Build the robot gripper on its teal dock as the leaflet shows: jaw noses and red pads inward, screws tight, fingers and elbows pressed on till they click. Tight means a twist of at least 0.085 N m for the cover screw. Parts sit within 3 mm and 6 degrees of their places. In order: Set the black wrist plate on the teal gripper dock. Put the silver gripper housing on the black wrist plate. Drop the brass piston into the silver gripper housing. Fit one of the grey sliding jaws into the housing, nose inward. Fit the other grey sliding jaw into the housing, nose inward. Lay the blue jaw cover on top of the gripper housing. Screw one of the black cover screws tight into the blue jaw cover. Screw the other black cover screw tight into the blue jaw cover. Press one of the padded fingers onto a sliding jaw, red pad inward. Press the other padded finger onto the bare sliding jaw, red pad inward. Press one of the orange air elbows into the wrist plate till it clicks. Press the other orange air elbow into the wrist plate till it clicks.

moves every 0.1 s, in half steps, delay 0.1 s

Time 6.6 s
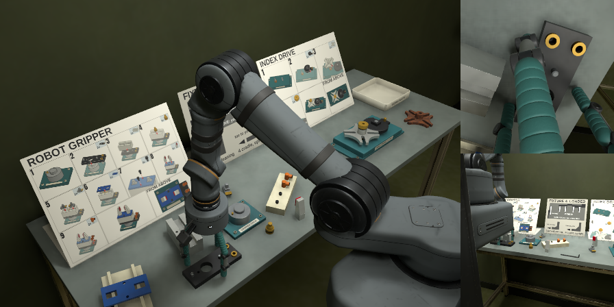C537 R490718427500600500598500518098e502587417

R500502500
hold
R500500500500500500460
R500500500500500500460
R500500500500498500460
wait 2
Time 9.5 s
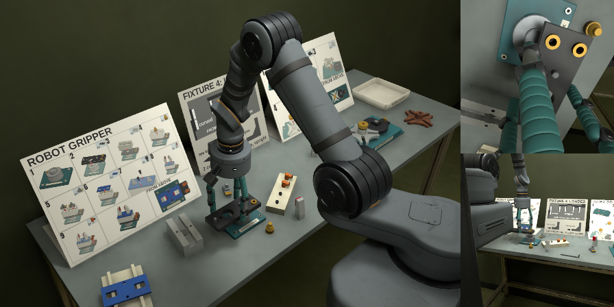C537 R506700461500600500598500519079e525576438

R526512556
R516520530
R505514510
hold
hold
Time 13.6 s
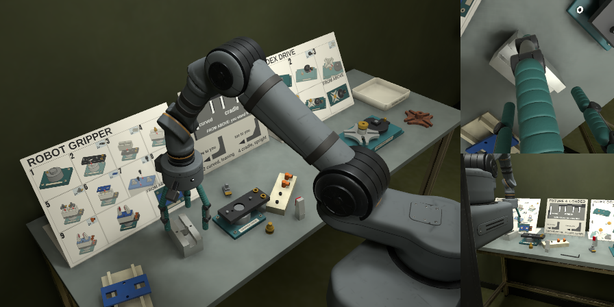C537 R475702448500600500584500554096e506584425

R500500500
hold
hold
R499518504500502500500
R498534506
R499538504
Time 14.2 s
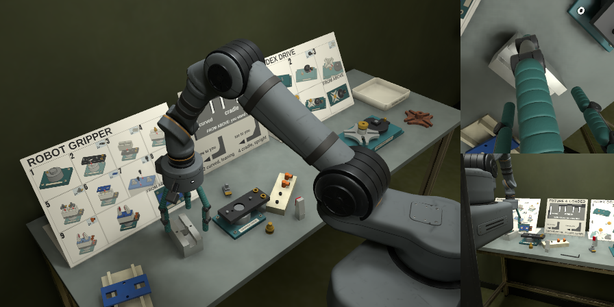C537 R475706448501600500585500553096e505587426

R497536501
R500530500
R500522500
hold
R500502500
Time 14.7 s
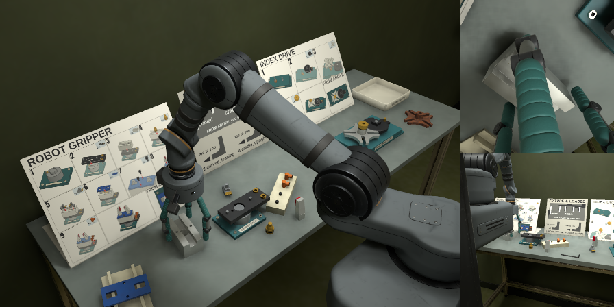C537 R475713449500600500585500553096e503592427

R500500500
R500500500500500500460
R500500500500500500460
R500500500500500500460
R500500500500500500460
R500500500500500500460
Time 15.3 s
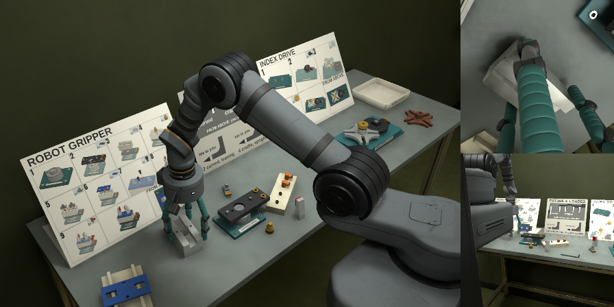C537 R475713449500600500585500553082e503592427

R500500500500500500490
R500500500500500500490
R500500500500500500490
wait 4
R500474500
R503444503500498500500
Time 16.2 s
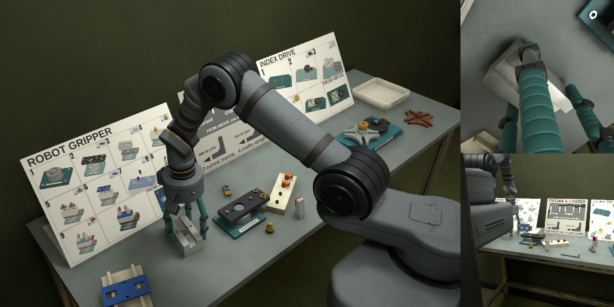C537 R475713448501600500585500553079e503591427

R517418512499488502500
R538410520499474502500
R550432528500446500500
R556460534500418500500
R554480534500406500500
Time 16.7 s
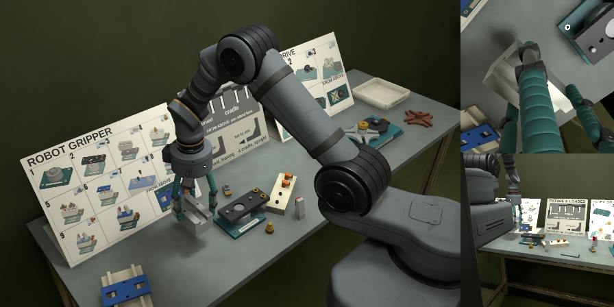C537 R483694453500600500563500578079e515576429

R552488533500404500500
R554492529501406498500
R553494531500406500500
R555496532500406500500
R559498533500410500500
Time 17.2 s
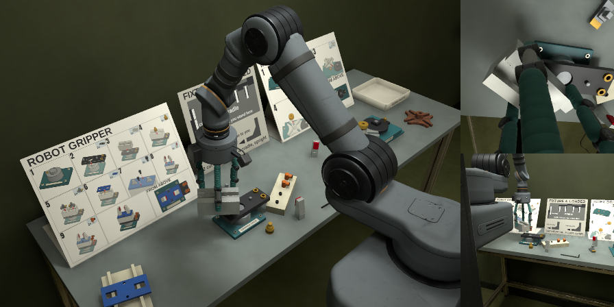C537 R498693463500600500476500597079e526572437

R548506528500430500500
R532514518499456497500
R517512507499480497500
R504502501500494500500
hold
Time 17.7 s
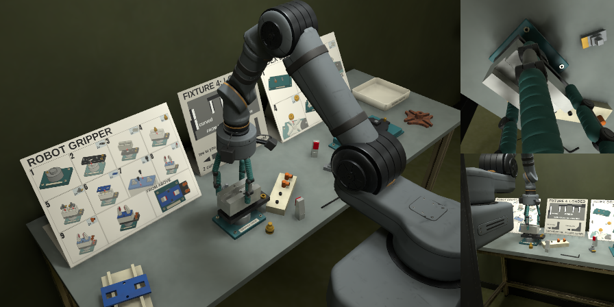C537 R507695468500600500435500576079e530573443

hold
hold
hold
R500498500
R500500500
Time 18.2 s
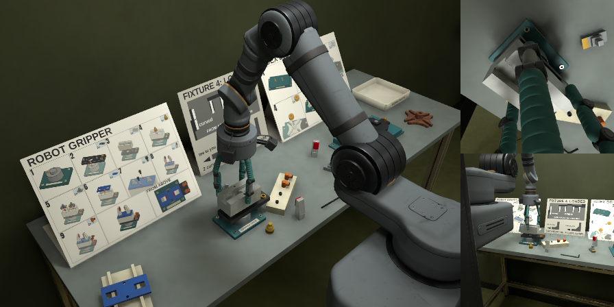C537 R507696468500600500435500576079e531573443

R500504500501498498500
R500504500
R501504498500500500500
R503504499
R502506501
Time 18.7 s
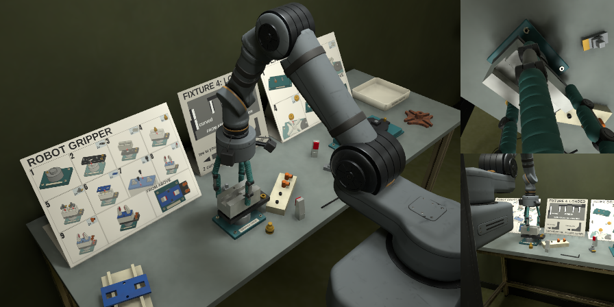C537 R507698468500600500434500575079e529575444

R500506500
R500502500
R501498498
hold
hold
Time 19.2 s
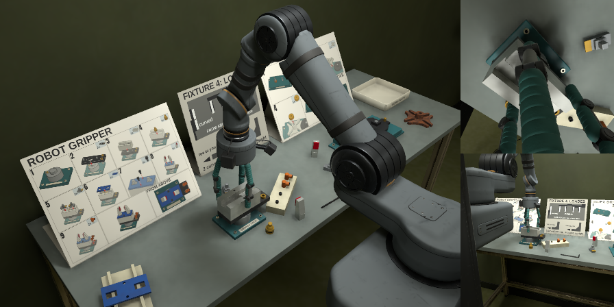C537 R507699468500600500434500575079e529576444

hold
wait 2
R503496499
hold
hold
R501500498500500500511
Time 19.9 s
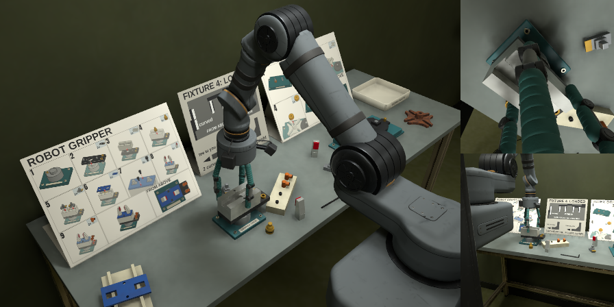C537 R507699468500600500434500575079e529576444

hold
hold
hold
R500496500
R502474501
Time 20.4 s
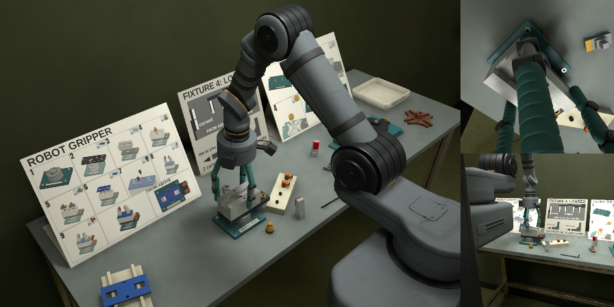C537 R507699468500600500434500575090e529576444

R508448496500500500493
R531436482500502500500
R556442469498504499483e544446459
R575474461498506499500e543460470
R581512454499508497482
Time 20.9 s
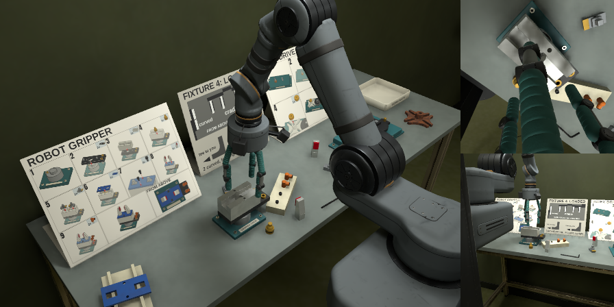C537 R518686462499600500436499577073e539563436

R573548462499508497500
R555570473499506497486
R532568485
R513554492501502498500
R503530497
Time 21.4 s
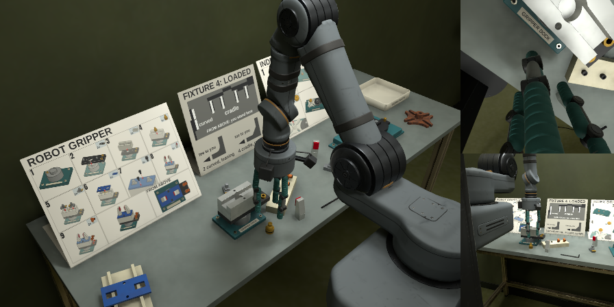C537 R531702456500600500440500580055e538570444

R501508498500500500500
R500498500
hold
hold
hold
hold
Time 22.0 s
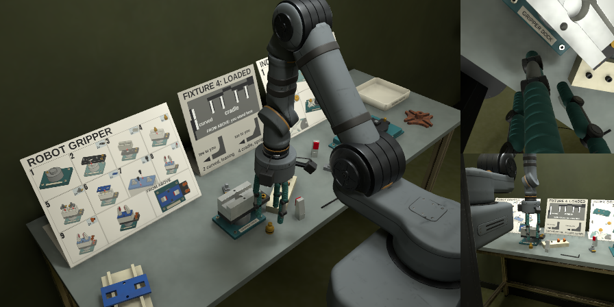C537 R531703455500600500440500580055e537571445

R499500502
hold
hold
hold
R500508500500500500490
R500518500500500500479
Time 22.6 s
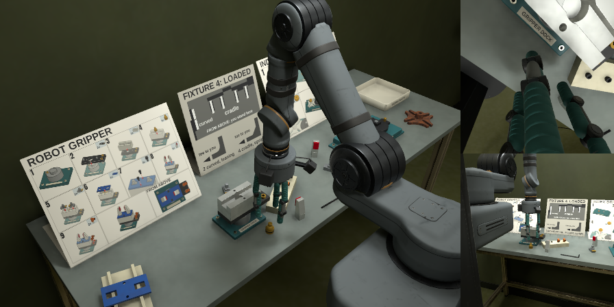C537 R531703456500600500440500580054e537571445

R498524499
R498522499500500500482e486520506
R499522497e489522494
R499524497e492524493
R498522499e495524496
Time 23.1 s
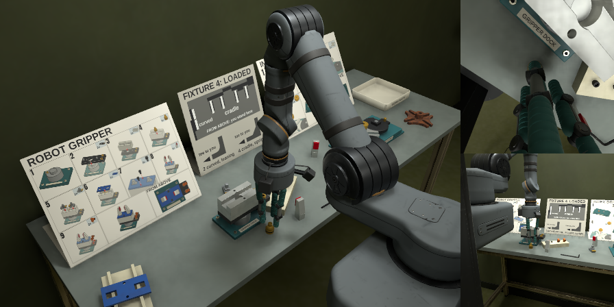C537 R530710455500600500440500580028e534578448

R499520502e497520491
R499512502
hold
R499498502
R499498502500500500472
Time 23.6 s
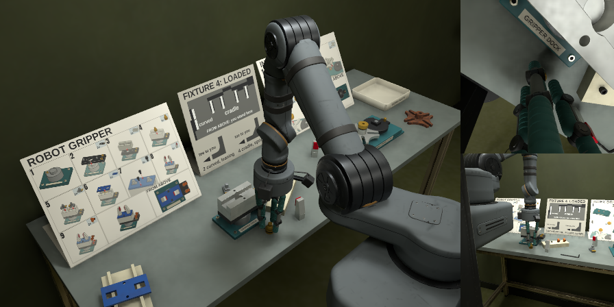C537 R530713455500600500440500580028e533581447

hold
hold
hold
hold
hold
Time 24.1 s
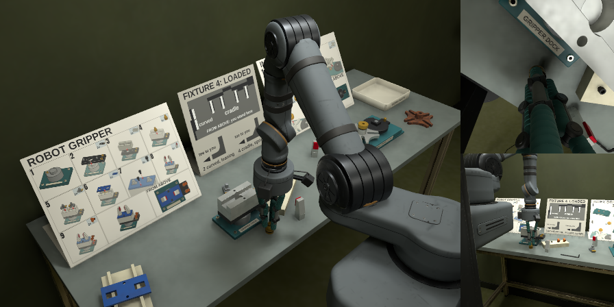C537 R530713455500600500440500580012e533581447

hold
hold
R499488502
R499474502
R500468500e507468504
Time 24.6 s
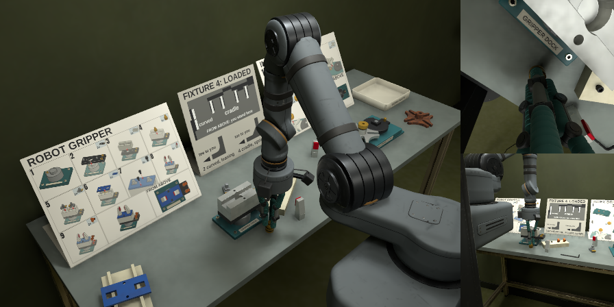C537 R530710455500600500440500580011e534578446

R503464499e514466502
R503452499e525456487
R499436497e533448468
R489424501500506500500e538446453
R466422515500522500500e526458450
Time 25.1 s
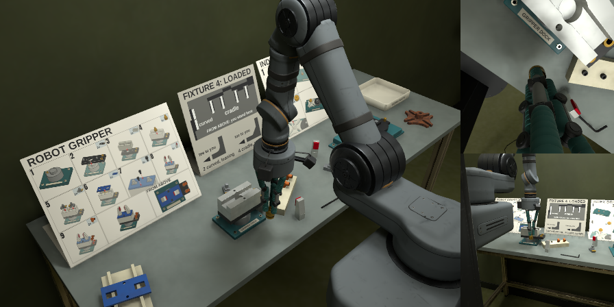C537 R529694456500600501441500581011e541565439

R442430530497538501500e506478462
R420456540497550501500e477502486
R415482543500552500500
R437506533502536501500
R464516520501518503500
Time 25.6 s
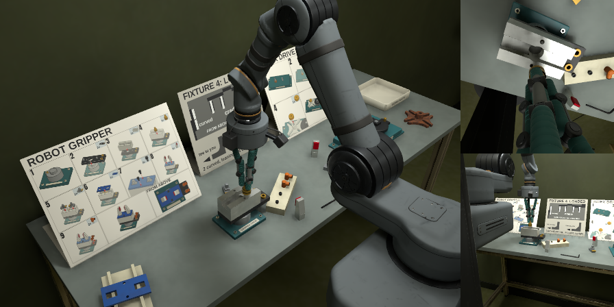C537 R511685465501600499477501597011e535566436

R487510508501508503500
R497502503
hold
hold
hold
R500502500
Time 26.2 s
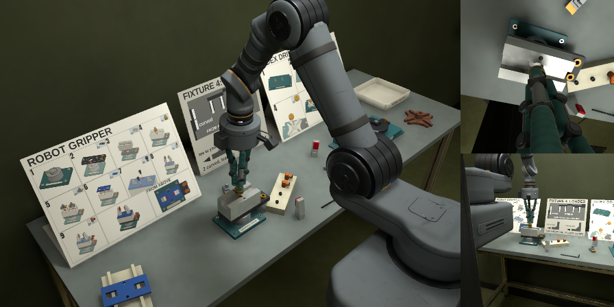C537 R509686466500600500481500598011e534567437

R500504500
R500506500
R500506500
R500506500
R500508500
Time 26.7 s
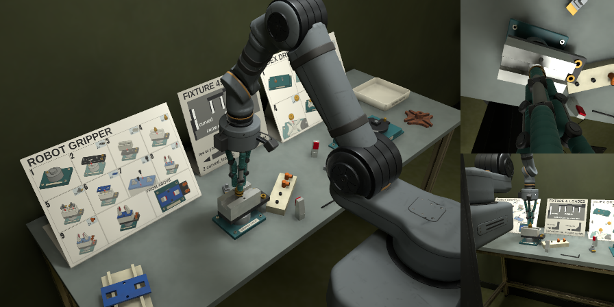C537 R509688466500600500480500598011e533568438

R500510500
R500510500
R500508500
R500508500
R500510500
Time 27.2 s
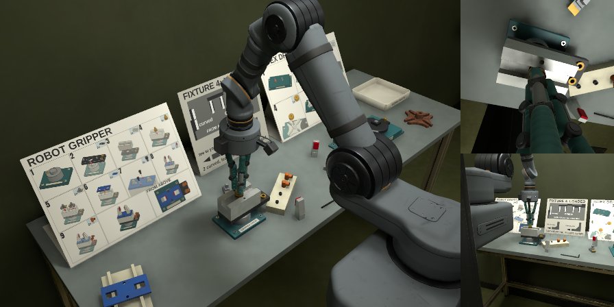C537 R509690466500600500480500598011e532569439

R500510500
R500508500
R500508500
R500510500
R500508500
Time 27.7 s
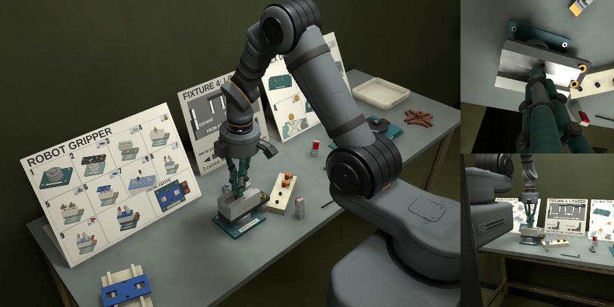C537 R509693466500600500480500598011e531571440

hold
hold
R500500500500500500510
R500500500500500500507
hold
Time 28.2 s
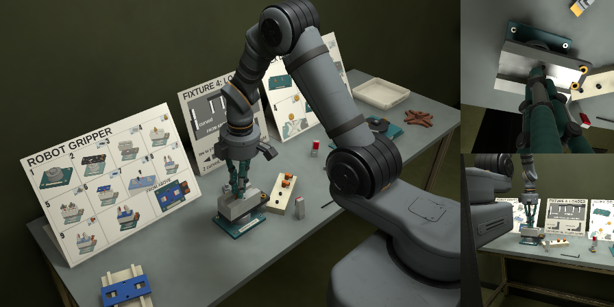C537 R509694466500600500480500598012e531571440

hold
hold
R499484502
R498462508500500500511
R489468534500494500500
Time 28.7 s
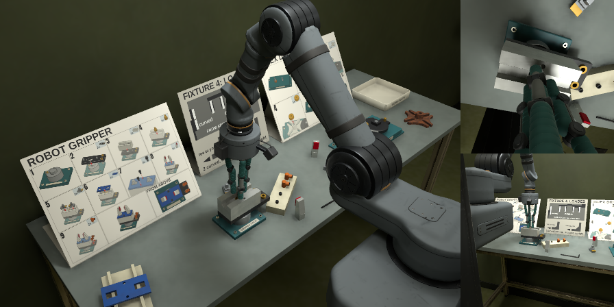C537 R509691466500600500480500598018e532569439

R480496569500486500521
R474520588500480500500
R471532592500476500520
R472540583502474501500
R476548576502478501511
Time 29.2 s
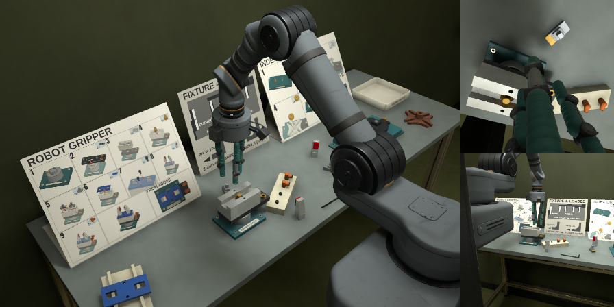C537 R503693486501600499465501594048e529583452

R483552555501486503500
R490550531501492503500
R496532513
R497512503
hold
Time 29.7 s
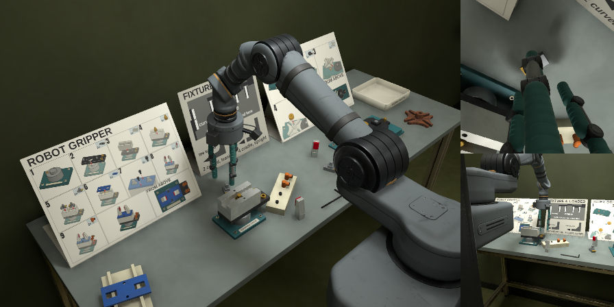C537 R500705497501600499455501590055e528596459

hold
R502512501502500501487
R503522499502500501482
R503530499
R500536500
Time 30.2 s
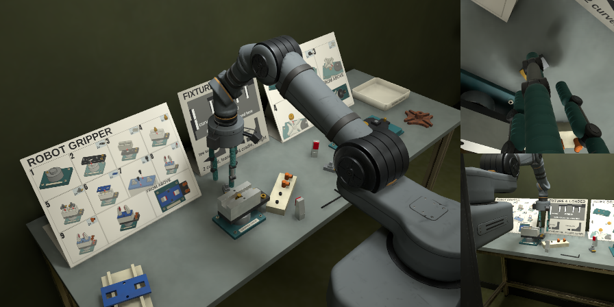C537 R500708496500600500455500590044e527598459

R499536502
R500530500
R500518500
hold
hold
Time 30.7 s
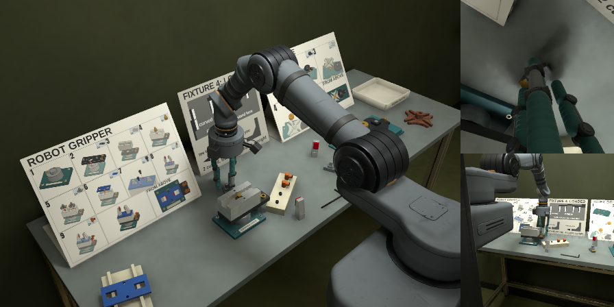C537 R500715496500600500456500590037e526602460

R500500500500500500463
hold
hold
hold
hold
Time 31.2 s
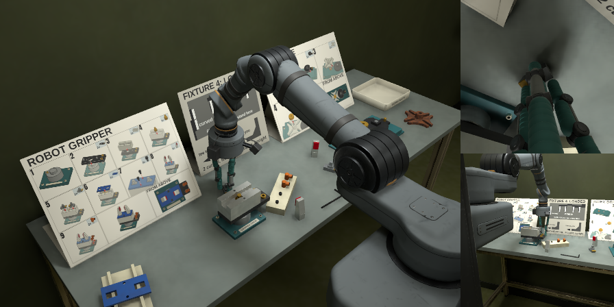C537 R500715496500600500456500590022e526602460

hold
hold
hold
R500472500
R501440498
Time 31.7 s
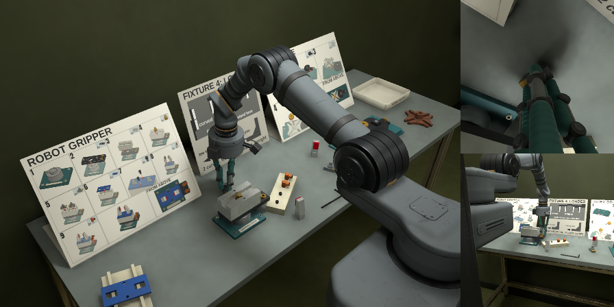C537 R500715496500600500456500590019e527601460

R504412495
R507400490499504502500
R519408472498532508500
R531426453498564514500
R539450441495584517500
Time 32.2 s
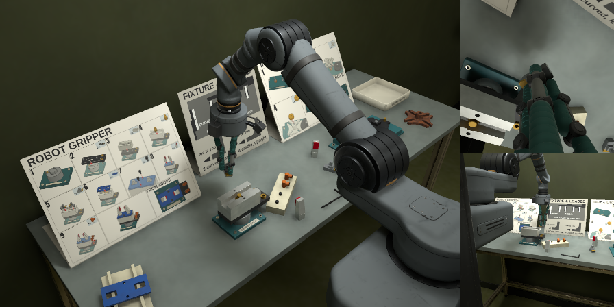C537 R503692492495600501472497596019e535578452

R543472436490592518500
R546488435485592520500
R545494437485586520500
R537506449487564515500
R526516464489540507500
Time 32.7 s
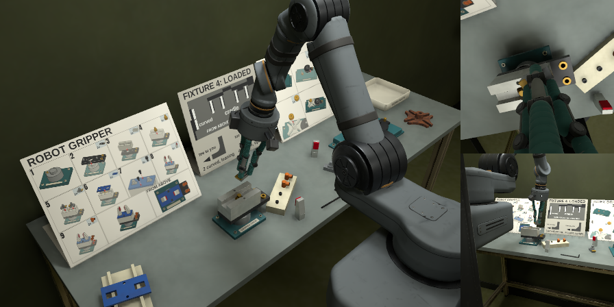C537 R515686475478597504552508585019e547564443

R511514485495518503500
hold
hold
hold
R501500498
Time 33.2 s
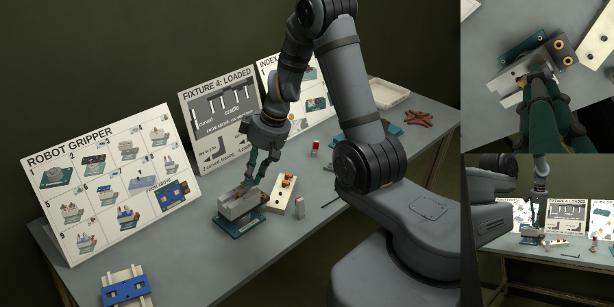C537 R517688472476597504562512578019e547565443

R499502497498498499500
R499506497498496499500
R501508498
R503508499
R503506497
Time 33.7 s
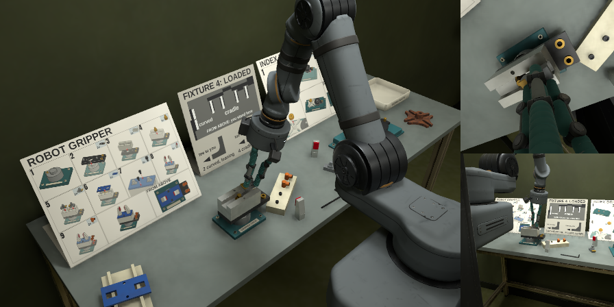C537 R517690471477597503560512579019e547566445

R504502495498500499500
R501502496495500496500
R501504498490500493500
R498504499490498493500
R500504500490498491500
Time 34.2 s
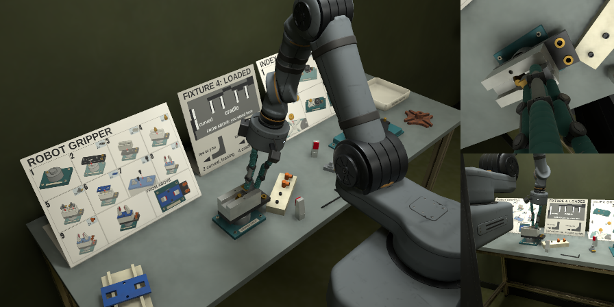C537 R518691471480598497560514578019e545568447

R498502499495500490500
R498502499497500491500
R496502499497500491500
R497504501497500491500
R497504501502500492500
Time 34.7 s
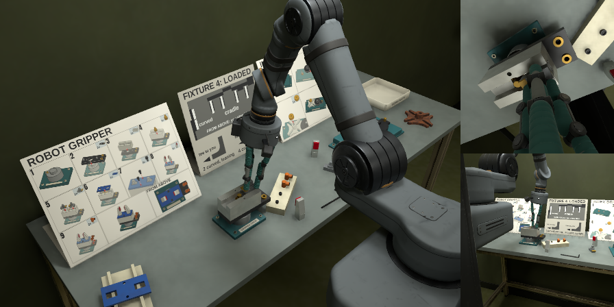C537 R517691471489599492561513578019e542570447

R496502499506500494500
R496502499507500492500
R496504499507500492500
R497504501506500494500
R498504499506500495500
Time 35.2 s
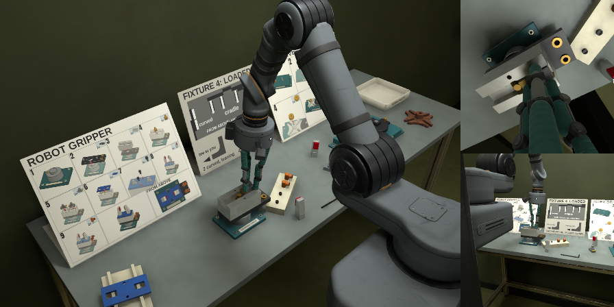C537 R516693471496600496562505578020e537571445

R498504499505500497500
R498504499503500497500
hold
R499502502
hold
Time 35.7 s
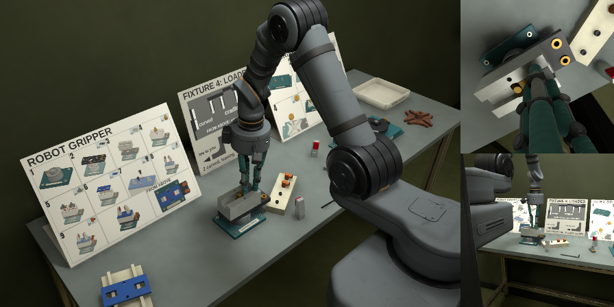C537 R516694471500600499562500579019e535571444

hold
R499502502502500501510
R499502502502500501508
R500502500500500500500
hold
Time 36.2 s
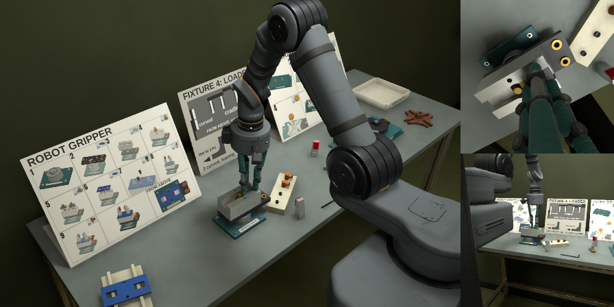C537 R516694471500600500562500579025e535571444

R503486499
R504460501
R520446515500496500500
R549448536500490500500
R573470554500484500506
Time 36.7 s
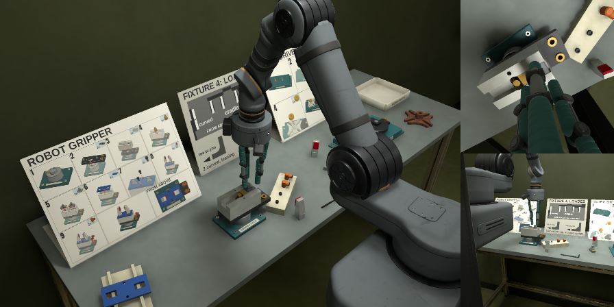C537 R519685473500600500560500580028e542566441

R585502564498476499500
R587524565498466499510
R585532564500462500500
R583532564502458501504
R583530562503456499500
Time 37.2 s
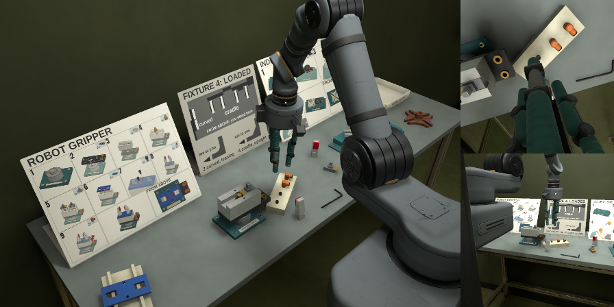C537 R542688491499600499535501594039e557570456

R585530562503456499505
R585532564500456500500
R585532564500456500504
R585532564502458501500
R583532564504460499504
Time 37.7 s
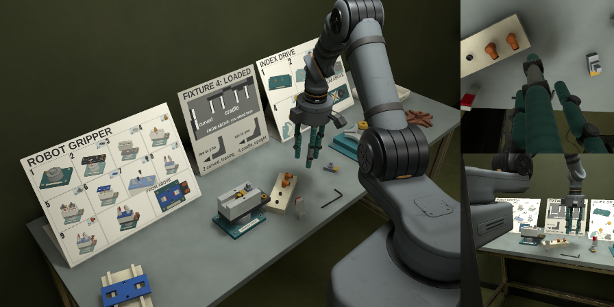C537 R565697509500600499493501600049e574581471

R581530561503466499500
R571528554502474501503
R554526540502484501500
R532518525503490499500
hold
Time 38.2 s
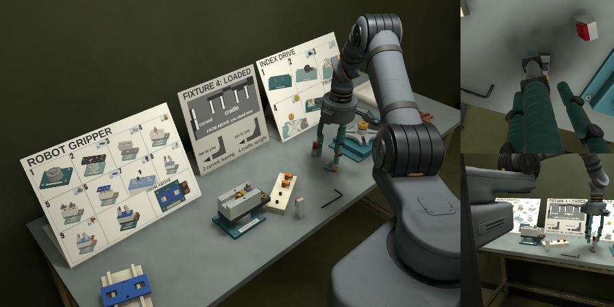C537 R583704522499600499469501595055e585591479

R499500502
hold
hold
R500510500500508500486
R498520499500516500482
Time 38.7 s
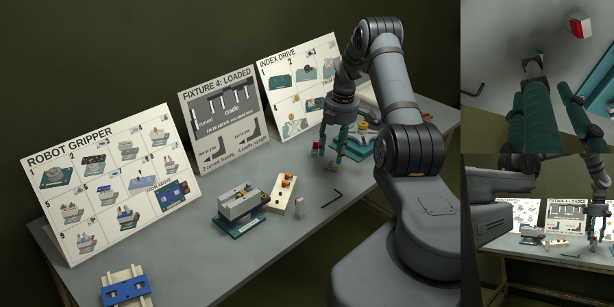C537 R585705523500600500468500595055e586593479

R497528501502514501500
R499532502502508501500
R500534500
R500532500
R500520500
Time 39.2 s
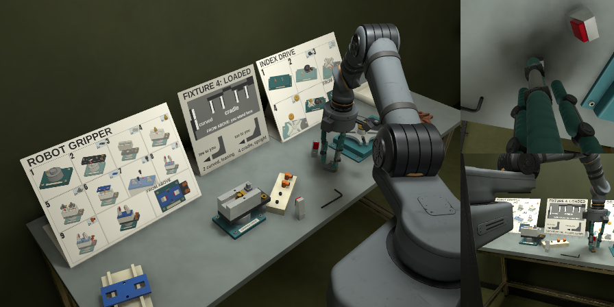C537 R585713523500600500476500597037e585597481

R500506500
hold
R501498498500500500463
hold
R500500500
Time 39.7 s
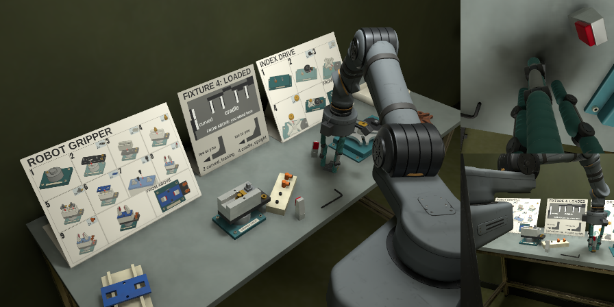C537 R585715523500600500476500597035e585599482

hold
hold
hold
hold
hold
